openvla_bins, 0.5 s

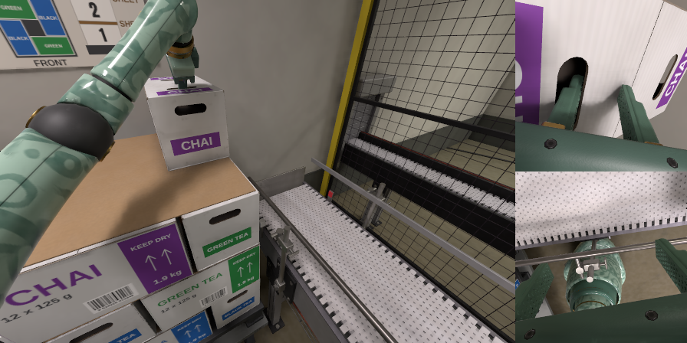R 475 255 80, -1 83 55, 54 47 -70, 110. L -217 -238 549, -30 33 89, -36 -91 22, 38. Base. Head 17 33. Camera 997, 0 -84 -55

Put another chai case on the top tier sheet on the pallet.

128 128 128 128 128 128 255 137 102 79 107 139 126 87 128 128 128 128 128
